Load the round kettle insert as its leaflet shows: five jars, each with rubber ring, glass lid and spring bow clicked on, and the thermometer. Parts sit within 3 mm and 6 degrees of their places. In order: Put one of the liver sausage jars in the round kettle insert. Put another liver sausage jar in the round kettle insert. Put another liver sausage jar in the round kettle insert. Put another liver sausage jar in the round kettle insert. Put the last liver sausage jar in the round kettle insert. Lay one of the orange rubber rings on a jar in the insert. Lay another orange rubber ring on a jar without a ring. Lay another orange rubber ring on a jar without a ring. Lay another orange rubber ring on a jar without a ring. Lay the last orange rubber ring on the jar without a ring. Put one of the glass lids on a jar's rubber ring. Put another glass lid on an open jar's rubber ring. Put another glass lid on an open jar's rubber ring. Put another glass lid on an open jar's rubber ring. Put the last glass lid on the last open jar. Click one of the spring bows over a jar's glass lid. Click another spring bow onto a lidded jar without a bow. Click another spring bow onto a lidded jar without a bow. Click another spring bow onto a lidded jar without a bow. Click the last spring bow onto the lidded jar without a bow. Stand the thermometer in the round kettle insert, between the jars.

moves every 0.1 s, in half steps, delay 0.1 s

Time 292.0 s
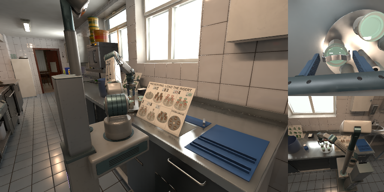C514 R467581571500600500563500422078e446494490

R539436483499504502503
R575442469496508502500
R603462460494510503500
R619478453493512505500
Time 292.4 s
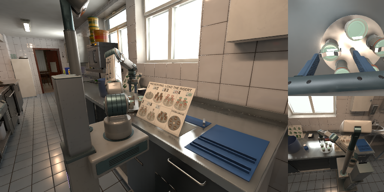C514 R475570568499600499561500421081e450489487

R621486449494514506500
R621490445495516504500e551492495
R619492441495516504500
R615496436495518504500
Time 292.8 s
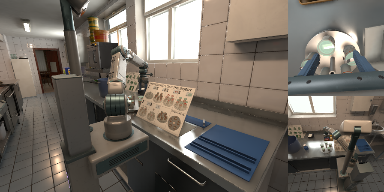C514 R500566557495600495553498415081e461486485

R611498430495520504500
R608502424496524502500
R602506418496526502500
R598508413496526502500e540494486
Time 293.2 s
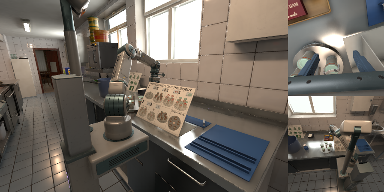C514 R523566543491599493540497408081e472484482

R595510409497526501500
R594514408498528499500
R591516405498528499500
R589518404498528499500
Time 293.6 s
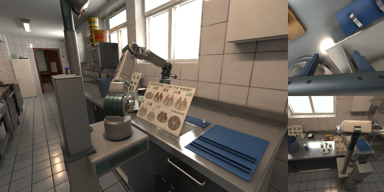C514 R543568524489599493522496402081e481482479

R589520404498528499500e544506491
R589522404497528498500
R589522404498528496500
R587524404499528497500
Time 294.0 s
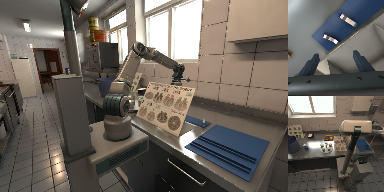C514 R561572504488599494501494400081e491483476

R586524402498528499500
R588528403497528498500
R587528404497528498500e569536489
R584532405497528498500
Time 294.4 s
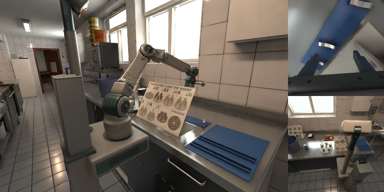C514 R579577483488599495481493402081e504487473

R580536408498528499500
R568544421498524499500
R550550441498516499500
R528546467499508497500
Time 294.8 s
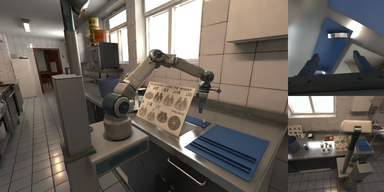C514 R596585464488599496462491408081e519496469

R512534486499504497500
R502516497
hold
R500500500500500500500
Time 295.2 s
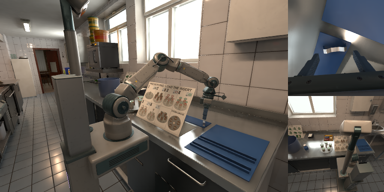C514 R599592460489599496458491409081e524500468

hold
R500502500
R500508500
R501518498
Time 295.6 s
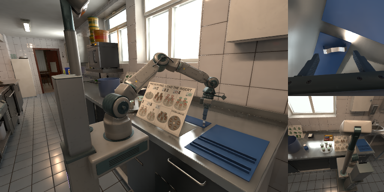C514 R599592460489599496458491409081e524500468

R502532497
R502540497
R501534498
R500522500500500500460e505514507
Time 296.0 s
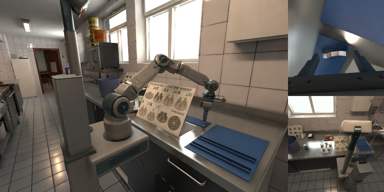C514 R599598459488599496458491409081e526503469

R500510500500500500460e501508507
R499502502500500500460
R499502502500500500490
R500498500500500500490
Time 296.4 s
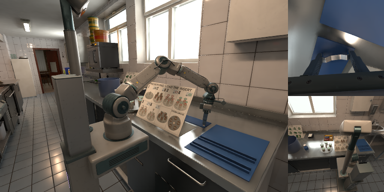C514 R600601459488599495459491409064e527505470

R500488500500500500490
R499470502
R490446510500498500500
R479428525500494500500
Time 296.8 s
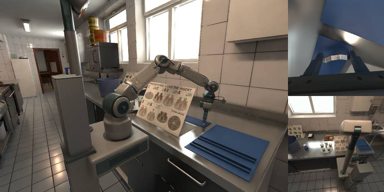C514 R599597460488599495459491409064e526503469

R455430550500486500500
R436440572500480500500
R423452587500476500500e424460528
R421460591499474502500
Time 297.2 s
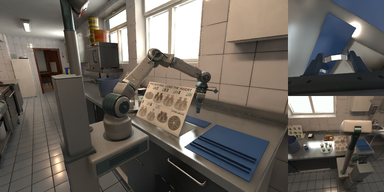C514 R589583471490599495469492405064e515494471

R421466591499474502500
R421466591499474502500
R419466590502474501500
R418468591502474501500e435480513
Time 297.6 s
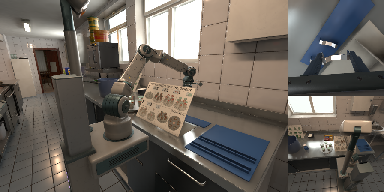C514 R573576491490599492487491401064e500487475

R418472591500474500500
R418474591500474500500
R416476590500474500500
R416478590500474500500
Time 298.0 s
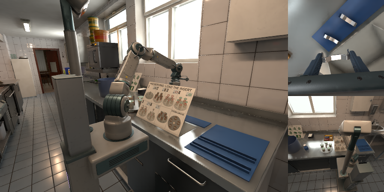C514 R556570510492599491506491401064e487483478

R414480589500472500500
R413482588499472502500
R410484585499470502500e457508519
R408490585502470501500e456512521
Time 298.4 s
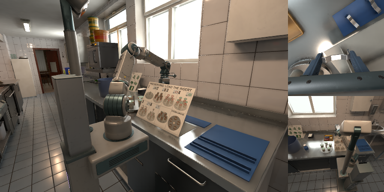C514 R538566529494599489526491404064e478483480

R404494583502472501500e459512520
R404496579500472500500e463516520
R404500576500472500500e462518522
R399504576500474500500e462522522
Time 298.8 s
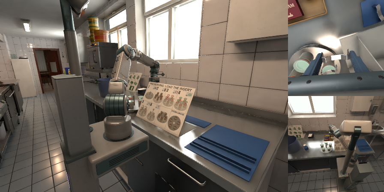C514 R519565546496599488545491411064e469485484

R398508571502476501500e461524524
R402514564502478501500
R417526552500482500500
R437536538500486500500
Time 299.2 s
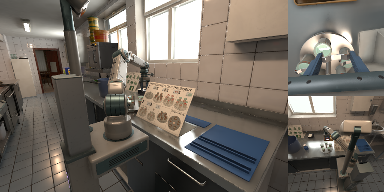C514 R498567560498599488559491420064e461490489

R465538521
R486528508
R497516501
hold
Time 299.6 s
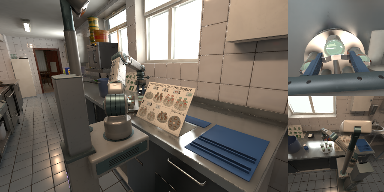C514 R491574564499599487563491423064e458495493

hold
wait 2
R500510500
R502520501500498500500
R502528501
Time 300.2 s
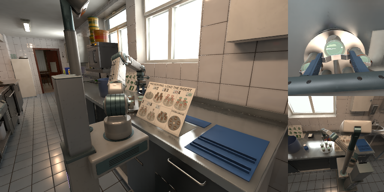C514 R491575564499599488563491423064e458495493

R500528500
R501528498
R501526498
R500524500
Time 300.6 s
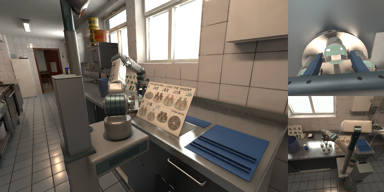C514 R492581565499599488564491423064e458497494

R500522500
R500522500
R499518502
R501504503
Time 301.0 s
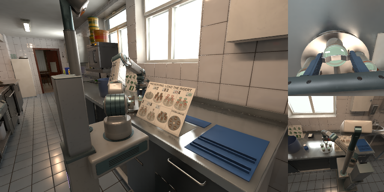C514 R491582564499599488564492423064e458497495

R502490501
R502488501
hold
hold
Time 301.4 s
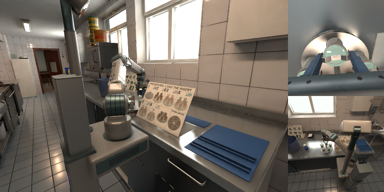C514 R491582565499599487564491423064e458497494

hold
R501502498
R501508498500500500514
hold
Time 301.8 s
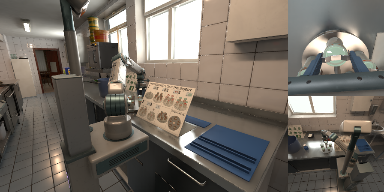C514 R491581565498599488564492423064e458497494

hold
hold
R500498500
R500486500
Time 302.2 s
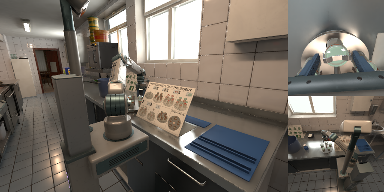C514 R492582565498599488564492423078e458497495

R503470499
R507446495500502500500
R520432489500506500500
R550442473500516500500e515476481
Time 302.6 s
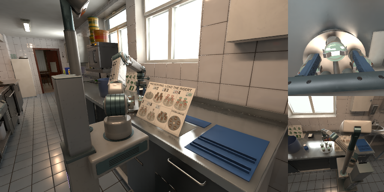C514 R493574564498599488563492423078e459495493

R580462456500526500503
R600484442499534502500
R608496435499536502500
R607504430496538502500
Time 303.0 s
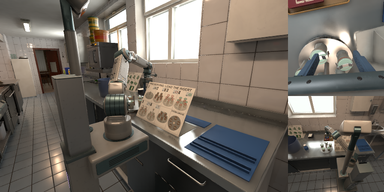C514 R509567554495599488547492412081e464490489

R603508428496540502500
R599512423499542502500e539492488
R598516418500544500500
R592518415500544500500
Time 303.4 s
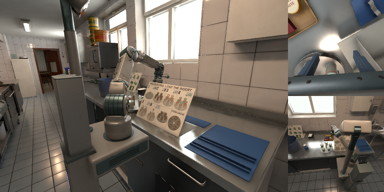C514 R530569539490599489519491402081e474488486

R591520414500544500500
R591524414500542500500
R587526412499542497500e543506493
R587530412499542497500e544510495
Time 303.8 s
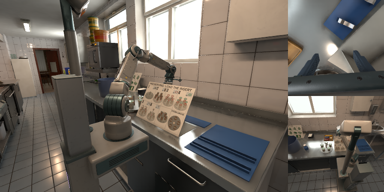C514 R549574520487599493488491401081e483487483

R586532411499540497500e550514494
R586536411499540497500e557518493
R579542414499538497500e556522495
R562550432499532497500
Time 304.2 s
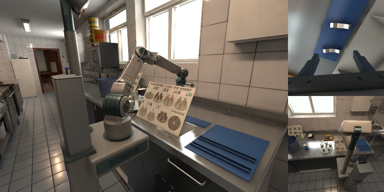C514 R567581502487599496460491409081e494489481

R543556453498522499500
R524548474498512499500
R509532489
R500516496
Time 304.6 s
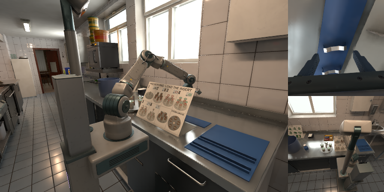C514 R575591493488599497447491416081e503495482

hold
hold
hold
R499506502
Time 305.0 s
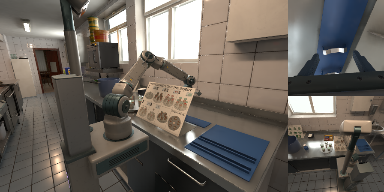C514 R575593492488599497447491416081e503496482

R502518501500502500500
R502532501
R500538500
R498532499
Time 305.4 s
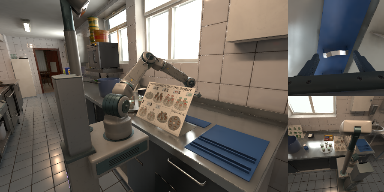C514 R575597493488599497446491416081e504497483

R500522500500500500460
R500510500500500500460
R500504500500500500460
R500504500500500500490
